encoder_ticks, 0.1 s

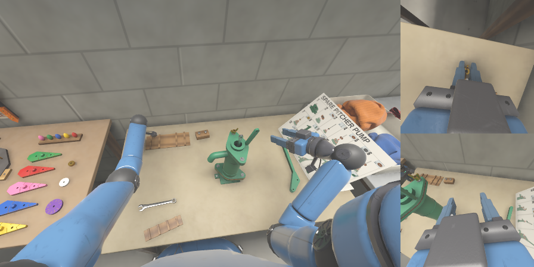R joints 48 7 130 57 -101 -41, 475 -375 272, 79 36 -50, 42 -91 0, 60. L joints 0 40 48 -22 -89 91, 656 302 21, -1 38 -93, 100 2 0, 15. Torso joints 586. Base. Camera 106 -9 786, 63 -7 -78, -11 -99 0
2590,2132,3527,2700,899,1576,60,2051,2502,2598,1796,1039,3086,15,586,0,0,2048

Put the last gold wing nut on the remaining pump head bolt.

2591,2132,3527,2701,899,1576,59,2051,2499,2629,1796,1012,3076,10,586,0,0,2048
